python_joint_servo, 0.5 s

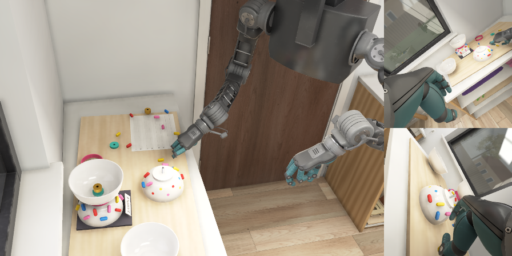R joints -14 13 -16 113 -35 -52 20, 482 -260 77, 30 -45 -84, 96 12 27, 20, tips 16 22 106, 17 72 108, 6 43 74, -10 40 66. L joints 32 51 -22 115 66 -79 -2, 518 242 313, 0 0 -100, -77 64 0, 40, tips 15 -19 125, 23 -74 125, 6 -74 125, -10 -40 66. Torso joints 458. Base. Camera 1408 492 1183, -62 -46 -63, -62 78 4
right.servo_j([-0.246, 0.230, -0.278, 1.974, -0.604, -0.910, 0.341])
right.gripper.move(0.020)
right.move_thumb(0.016, 0.022, 0.106)
right.move_index(0.017, 0.072, 0.108)
right.move_middle(0.006, 0.043, 0.074)
right.move_ring(-0.010, 0.040, 0.066)
left.servo_j([0.554, 0.896, -0.391, 2.011, 1.160, -1.378, -0.040])
left.gripper.move(0.040)
left.move_thumb(0.015, -0.019, 0.125)
left.move_index(0.023, -0.074, 0.125)
left.move_middle(0.006, -0.074, 0.125)
left.move_ring(-0.010, -0.040, 0.066)
torso.move(0.458)
base.move(0.000, 0.000, 0.000)

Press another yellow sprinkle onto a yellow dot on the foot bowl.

right.servo_j([-0.174, 0.226, -0.137, 1.952, -0.386, -1.141, 0.598])
right.move_thumb(0.017, 0.022, 0.106)
right.move_index(0.016, 0.072, 0.108)
left.move_thumb(0.015, -0.019, 0.124)
left.move_middle(0.006, -0.075, 0.125)
